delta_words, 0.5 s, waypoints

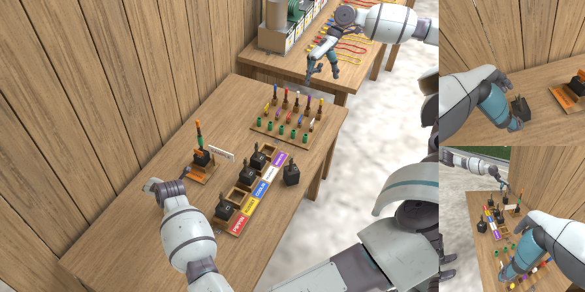R 353 952 1210, 9 94 -33, -97 0 -26, 74, tips 22 -6 153, 21 122 155, 8 54 93. L -277 1125 781, 16 94 30, 89 -1 -46, 86, tips 21 -5 153, 30 -111 155, 6 -111 155. Base. Camera 1242, -5 74 67, 100 7 0

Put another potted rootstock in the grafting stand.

R up 1 away 1 close 1t500500500i500500500m500500500 L right 10 down 56 away 18 tipleft 1 close 37t500481500i500520500m500522500
